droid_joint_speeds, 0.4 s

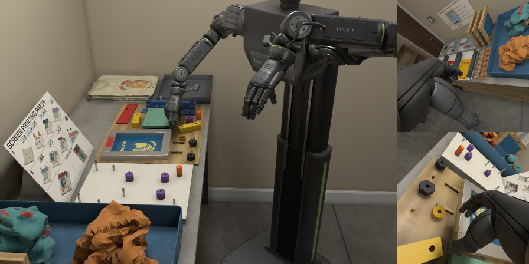R joints -66 51 27 110 93 -30 -59, 223 -420 79, -1 -1 -100, 86 52 -2, 54, tips 13 6 105, 20 73 105, 5 73 105, -9 34 55, -18 33 50. L joints 139 66 -121 115 86 -70 48, 502 284 492, 0 0 -100, -100 0 0, 81, tips 13 10 103, 18 -89 104, 3 -90 105, -11 -90 102, -24 -88 86. Torso joints 919. Base. Camera 1245 927 962, -57 -67 -48, -76 65 -2

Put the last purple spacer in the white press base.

[0.21, -0.69, 0.58, -0.48, 0.09, -1.21, -1.14, 0.33, 0.000, 0.000, 0.000, 0.000, 0.000, 0.000, 0.000, 0.000, 0.000, 0.000, 0.000, 0.000, 0.000, 0.000, 0.000, -0.01, -0.02, 0.00, -0.02, 0.00, 0.01, 0.00, 0.00, 0.000, 0.000, 0.000, 0.000, 0.000, 0.000, 0.000, 0.000, 0.000, 0.000, 0.000, 0.000, 0.000, 0.000, 0.000, -0.001, 0.000, 0.000, 0.000]
